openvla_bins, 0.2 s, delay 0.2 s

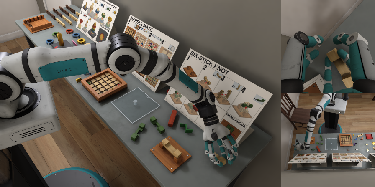R 333 262 886, 31 95 -6, -26 15 95, 46, tips 0 -30 147, 29 -9 146, 19 25 147, -19 26 147, -29 -9 146. Base. Camera 862, 0 -72 -69

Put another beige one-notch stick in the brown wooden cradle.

125 107 119 128 128 128 70 128 128 128 128 128 128 127 128 127 129 128 128 128 128 128 128 128 128
